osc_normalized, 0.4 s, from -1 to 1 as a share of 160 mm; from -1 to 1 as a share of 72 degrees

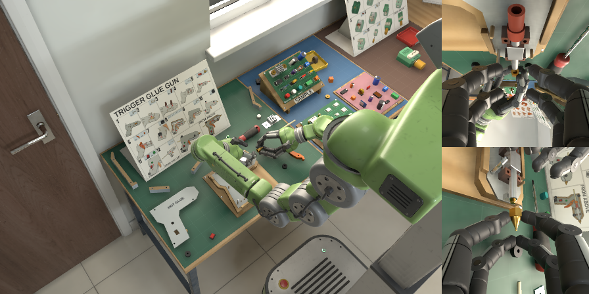R 508 -5 778, 55 64 -54, 71 0 70, 10, tips 18 -12 146, 18 14 146, -18 6 146, -18 -5 146. L 504 81 824, -1 -71 -70, 100 -1 0, 31, tips 18 23 147, 18 -24 147, -18 -23 147, -18 23 147. Base. Camera -98 654 2009, 47 -35 -81, -61 -79 0

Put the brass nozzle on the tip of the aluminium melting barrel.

[0.000, 0.000, 0.000, 0.000, 0.000, 0.000, 1.00, 0.000, 0.000, 0.000, 0.000, 0.000, 0.000, 0.000, 0.000, 0.000, 0.000, 0.000, 0.000, -0.004, 0.011, -0.049, -0.001, 0.000, 0.006, 0.51, 0.000, 0.000, 0.000, 0.000, 0.000, 0.000, 0.000, 0.000, 0.000, 0.000, 0.000, 0.000, 0.000, 0.000, 0.000]
